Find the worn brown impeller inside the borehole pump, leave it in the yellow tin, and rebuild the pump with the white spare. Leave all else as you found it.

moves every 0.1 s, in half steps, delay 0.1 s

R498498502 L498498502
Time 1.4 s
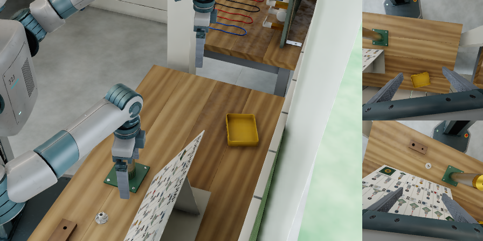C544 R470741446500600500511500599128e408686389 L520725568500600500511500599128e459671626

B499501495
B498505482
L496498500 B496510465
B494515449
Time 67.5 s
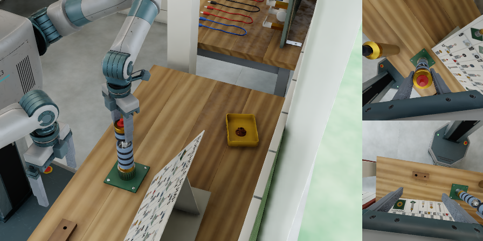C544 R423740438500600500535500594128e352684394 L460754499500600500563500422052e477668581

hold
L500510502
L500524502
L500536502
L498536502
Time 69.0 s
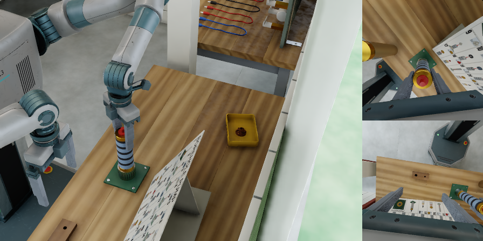C544 R423740438500600500535500594128e352684394 L460763499500600500563500422065e479672579

hold
hold
L498490502
L498472502
L498442502
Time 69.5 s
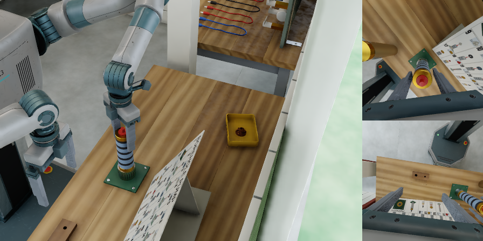C544 R423740438500600500535500594128e352684394 L460762499500600500563500422067e479671579

L498412504
L499394508
L498386516
L494402537500500500540
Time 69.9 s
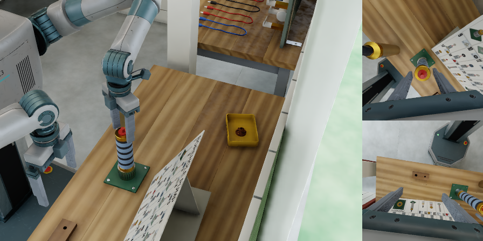C544 R423740438500600500535500594128e352684394 L460748500500600500563500422067e475664583

L489426564500500500540
L484456592500500500540
L482478615500500500523
L479492625
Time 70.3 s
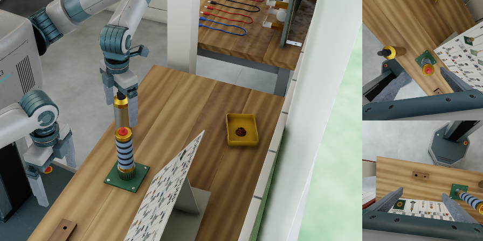C544 R423740438500600500535500594128e352684394 L458737510500600499563500422127e474660596

L480498631e493502619
L478502627
R498498502 L479506623
L481522605
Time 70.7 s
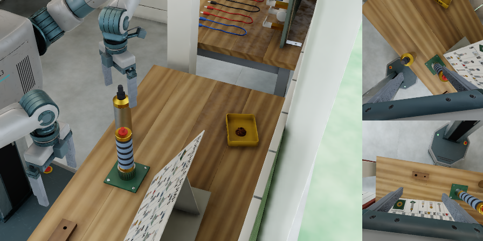C544 R423740438500600500535500594128e352684394 L455736532500600499563499422128e472660617

L487546580
L491562549
L495564525
L497546508
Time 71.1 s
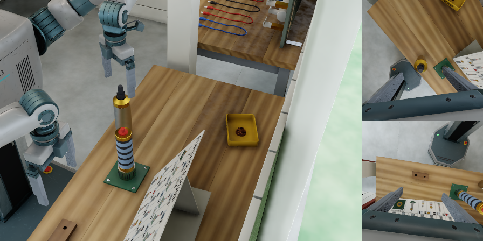C544 R423740439500600500535500594128e352684394 L453744544500600499563500422128e474666626

L498526502
hold
hold
hold
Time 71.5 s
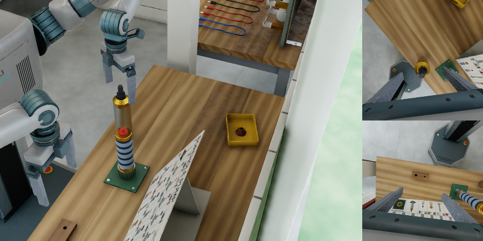C544 R423740439500600500535500594128e352684394 L453749545500600500563500422128e475667626

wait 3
L498498500
hold
hold
L498516502
L498536502500500500460
L498566504500500500460e519528486
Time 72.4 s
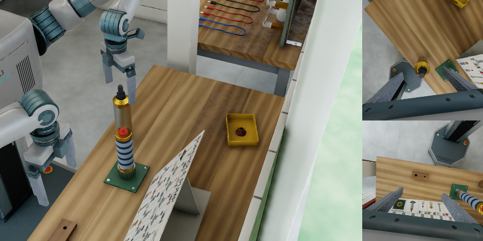C544 R423740439500600500535500594128e352684394 L453750545500600500563500422128e476668625

L500584504500500500460e522534481
L500590502500500500484e526542479
L500582502e526544481
L498566502
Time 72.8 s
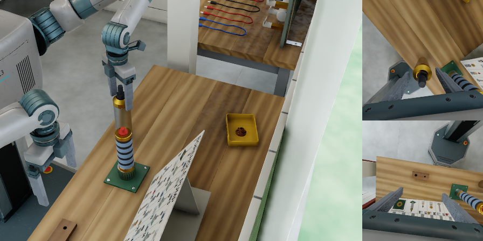C544 R423740439500600500535500594128e352684394 L453764545499600500563501422082e479675622

L498550502
L498530502
hold
hold
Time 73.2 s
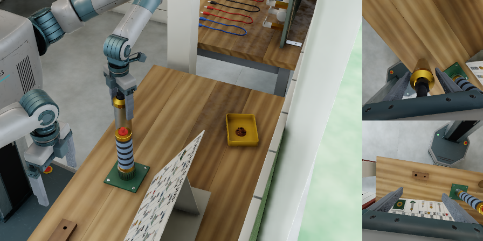C544 R423740439500600500535500594128e352684394 L453772545499600500563501422082e482679621

hold
L498498500500500500467
hold
hold
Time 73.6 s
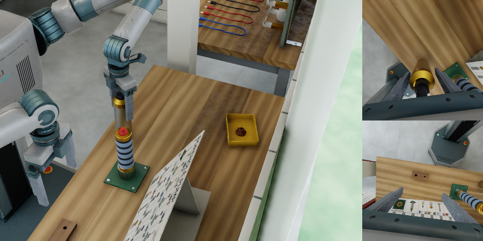C544 R423740439500600500535500594128e352684394 L453772545499600500563501422059e482679620

hold
L498494502
L498478502
L498452502
L498414500
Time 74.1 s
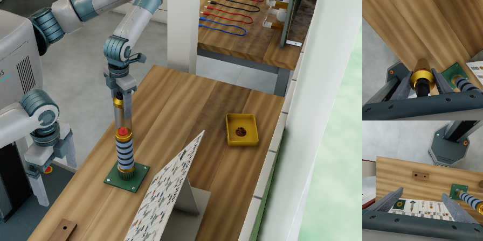C544 R423740439500600500535500594128e352684394 L454769545499600500563501422059e481678621

L498382500e466442524
L498358500e459434527
L498350500e457434527
L498350500e458440523
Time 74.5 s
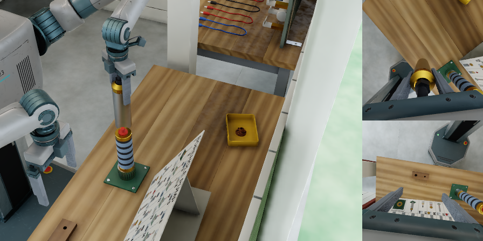C544 R423740439500600500535500594128e352684394 L453750545499600500563501422059e475667626

L500354498e461444514
L501356488e464444500
L503360474500498498500e468444481
L506372447500496498500e472444451
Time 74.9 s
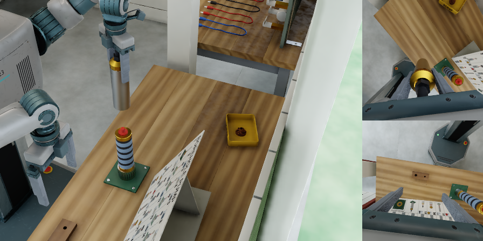C544 R423740439500600500535500594128e352684394 L454726543499600500563501423059e468658627

L509390421500494498500e480448424
L513418394500492498500e487454397
L515442378498490498500e493464380
L518466367498488498500e496474370
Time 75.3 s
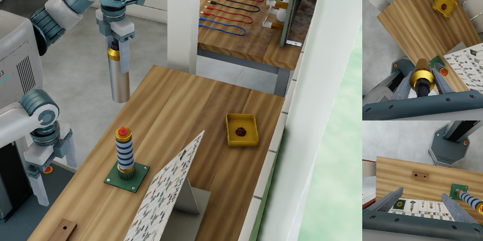C544 R423740439500600500535500594128e352684394 L456711528500600501566501425059e465649612

L518480367498488500500e496486368
L516492373498488500500e496494374
L514502388498490498500e496504388
L511522420e501512419
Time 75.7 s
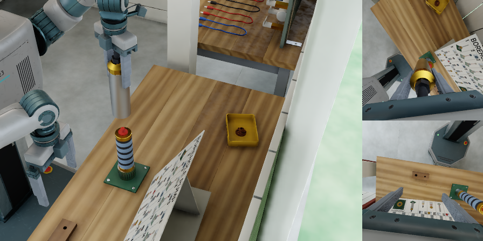C544 R423740438500600500535500594128e352684394 L459709505499600501571501430059e464647590

L507540453498496498500e508520449
L504546481e514520476
L502544498
L500536504
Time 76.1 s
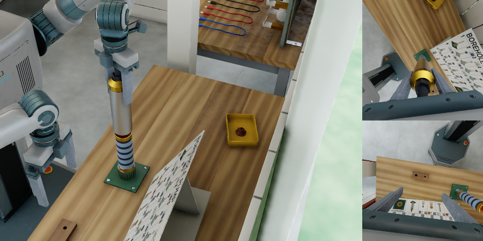C544 R423740438500600500535500594128e352684394 L460717499500600500572500431059e465650584

L498530504
L498518504
hold
hold
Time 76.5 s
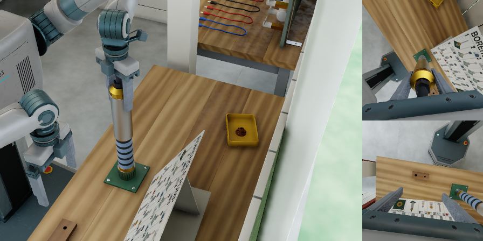C544 R423740438500600500535500594128e352684394 L460722499499600500573500431059e467652584

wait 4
L498492504
hold
hold
L498510504
L498530504
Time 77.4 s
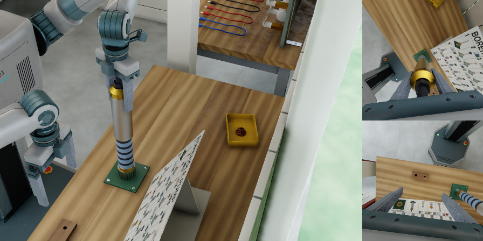C544 R423740438500600500535500594128e352684394 L460723499500600500573500431059e467652585

L498558504
L498578504
L498592504
L498596504
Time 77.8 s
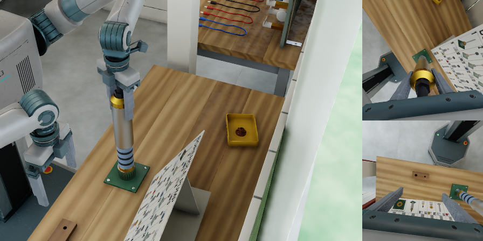C544 R423740438500600500535500594128e352684394 L460738499500600500573500431059e471657584

L498594504
L498588504
L498572502
L498554502
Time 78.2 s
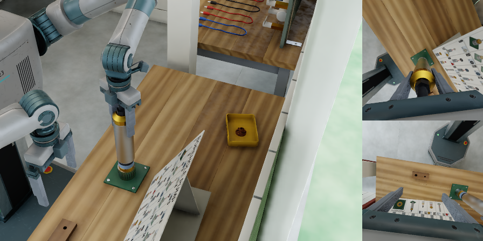C544 R423740438500600500535500594128e352684394 L460752499500600499573500431059e475664581

L496536504
L496526504
L498512504
L500502502500508500500
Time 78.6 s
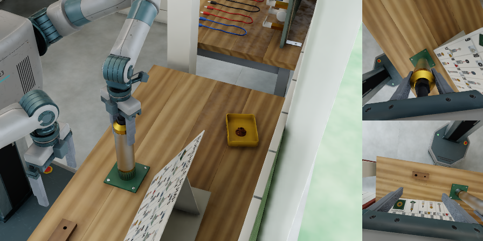C544 R423740438500600500535500594128e352684394 L460759499500600500573500431059e476667580

L500494504500546500500
L500494504500590500500e516530500
L500494504500624500500
L500494504500638500500
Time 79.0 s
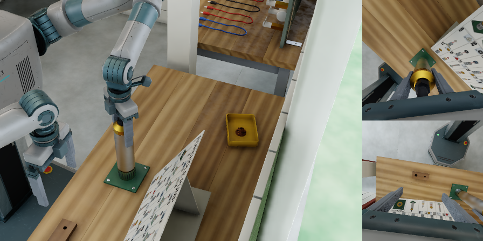C544 R423740438500600500535500594128e352684394 L459759499500600500539500408059e478670580

L500494504500642500500
L500494504500644500500e520544500
L500494502500644500500
L500494502500644500500
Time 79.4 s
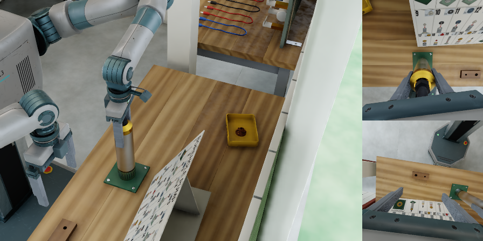C544 R423740438500600500535500594128e352684394 L459759499500600500458500409059e482678581

L500494502500642500500e516542498
L500494502500642500500
L500494502500642500500e512536497
L500494502500642500500
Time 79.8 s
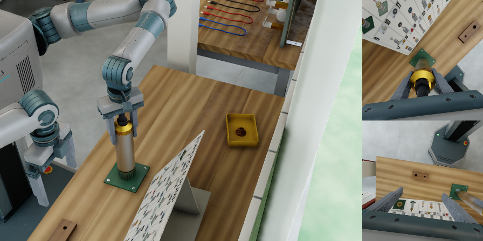C544 R423740438500600500535500594128e352684394 L460759500500600500404500471059e484685581

L500494502500642500500
L500494502500642500500e510532497
L500494502500642500500
L498494502500644500500
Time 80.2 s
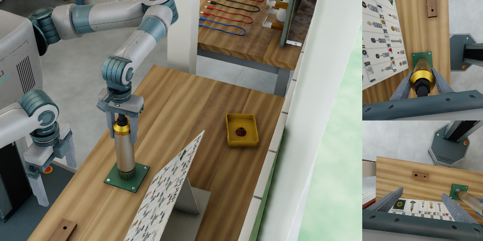C544 R423740438500600500535500594128e352684394 L460759500500600500414500551059e486690580

L498494502500644500500e508532495
L498494502500642500500
L498494502500642500500e506526495
L498494502500642500500
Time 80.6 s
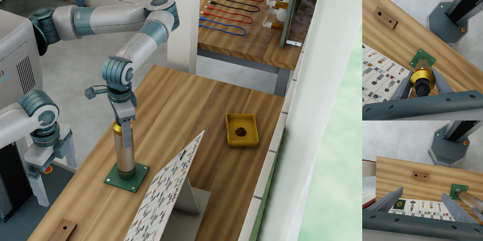C544 R423740438500600500535500594128e352684394 L460759499500600500480500598059e487695580

L498494502500642500500
L498494502500642500500e503524494
L498494502500642500500
L498492502500644500500
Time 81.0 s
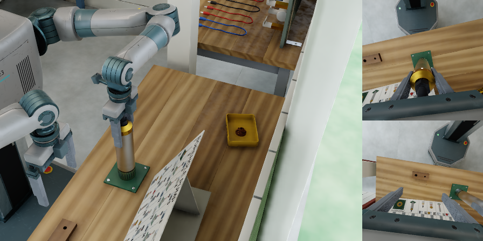C544 R423740438500600500535500594128e352684394 L460759499500600500560500580059e488700579

L498492504500644500500
L498492504500636500500e504524498
L498492504500596500500e502514498
L498492504500550500500e500504498
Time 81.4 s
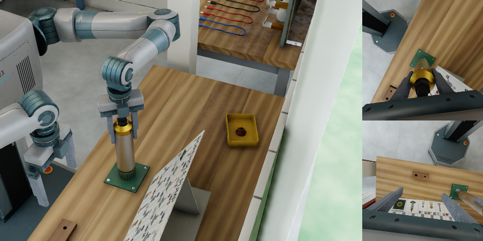C544 R423740438500600500535500594128e352684394 L460759499500600500599500515059e489704578

hold
hold
hold
L498498504500500500515
hold
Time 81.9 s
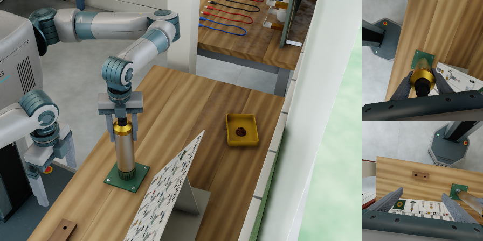C544 R423740438500600500535500594128e352684394 L460759499500600500600500508059e489704578

hold
hold
L500500502500492500500
L500500502500454500500
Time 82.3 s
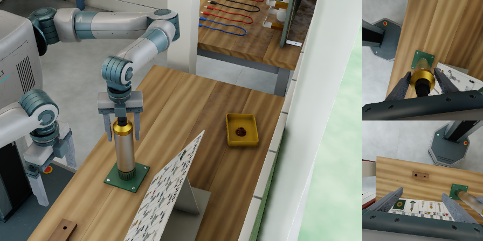C544 R423740438500600500535500594128e352684394 L460759500500600500600500508074e489704578

L498498502500408500500e498484502
L498498502500374500500
L498498502500360500500
L498498502500358500500
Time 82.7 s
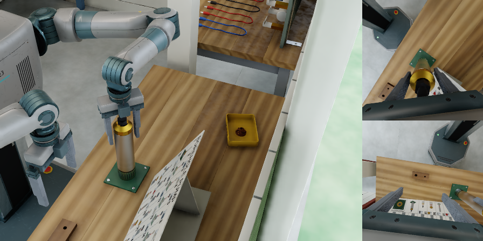C544 R423740438500600500535500594128e352684394 L460759499500600500576500565074e488701579

L500498502500358500500e496476504
L500498504500358500500
L498498502498358500500
L498498504498356500500
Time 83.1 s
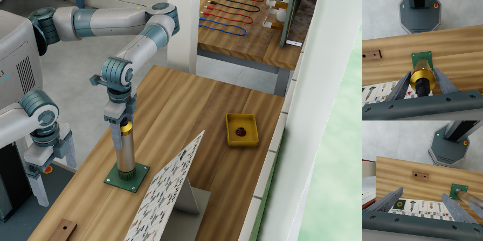C544 R423740438500600500535500594128e352684394 L460759499500600501514499599074e487696579

L498496502498358500500e494472505
L500498504500358500500
L498498502500358500500
L498498502500358500500
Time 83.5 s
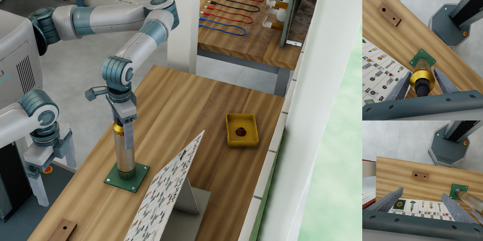C544 R423740438500600500535500594128e352684394 L460759499500600500436500576074e486692580

L498498502500356500500e492472501
L500498502500358500500
L500498502500358500500
L498498502500358500500e488464501
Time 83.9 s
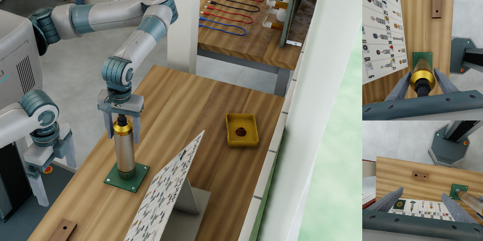C544 R423740438500600500535500594128e352684394 L460759499500600501400500503074e485686580

L498498502500356498500
L498496502500356498500
L498498502500358498500
L500498504498358500500
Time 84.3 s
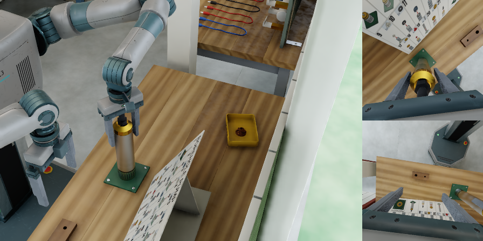C544 R423740438500600500535500594128e352684394 L460759499500600501431501428074e482680580

L500498504498366500500
L498498504498404500500
L498498502500448500500
hold
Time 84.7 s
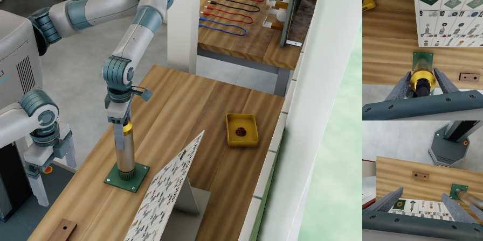C544 R423740438500600500535500594128e352684394 L460759499500600500496500400074e481676581

L500498502500496500474
hold
hold
hold
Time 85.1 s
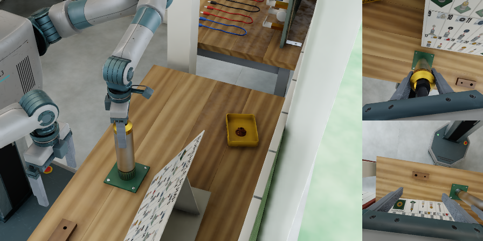C544 R423740438500600500535500594128e352684394 L460759499500600500498500400059e481676580

L498498502500510500500
L498498502500548500500e504510498
L498498502500592500500
L498498502500626500500
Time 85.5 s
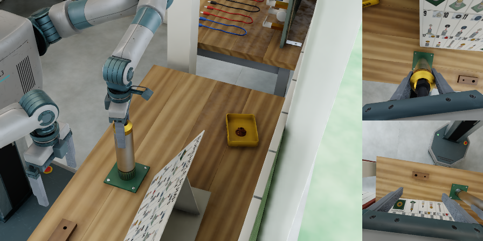C544 R423740438500600500535500594128e352684394 L460759499500600500476500403059e481677580

L498498502500638500500
L498498504500642500500
L498498504500642500500e514536498
L498498504500642500500
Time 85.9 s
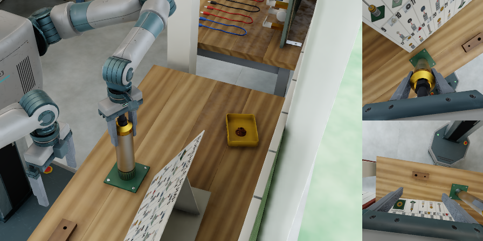C544 R423740438500600500535500594128e352684394 L460759499500600500413500452059e484684580

L498498504500642500500
L498496502500642500500
L498496502500642500500
L500496502500642500500e508530497
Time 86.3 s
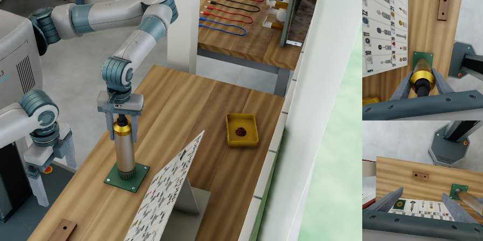C544 R423740438500600500535500594128e352684394 L460759499500600500409500542059e486690580

L500496502500642500500
L500496504500642500500
L500496504500642500500
L500496504500642500500e506526497
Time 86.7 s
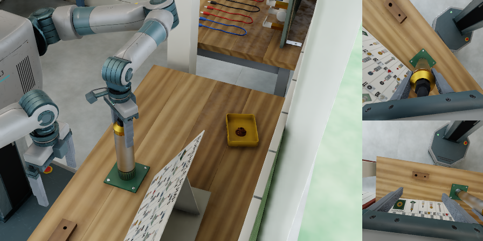C544 R423740438500600500535500594128e352684394 L460759499500600500460500592059e487695580

L500496502500642500500
L500496502500642500500
L500496502500642500500
L500496502500644500500
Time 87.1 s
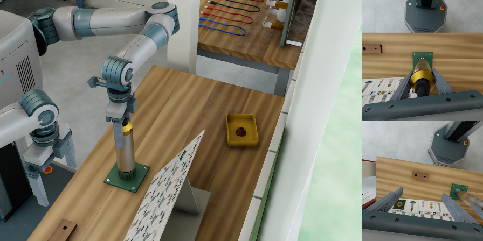C544 R423740438500600500535500594128e352684394 L460759499500600500542500591059e488699579

L500496502500644500500e504524496
L500496502500642500500
L500496502500634500500
L500496502500596500500
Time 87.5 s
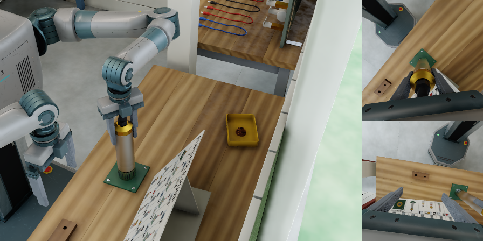C544 R423740438500600500535500594128e352684394 L460759499500600500595500531059e489703579

hold
hold
hold
L500496502500500500500
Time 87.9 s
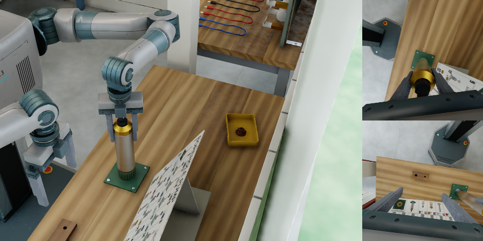C544 R423740438500600500535500594128e352684394 L460759499500600500600500508059e489704578

hold
L500496502500500500515
hold
hold
hold
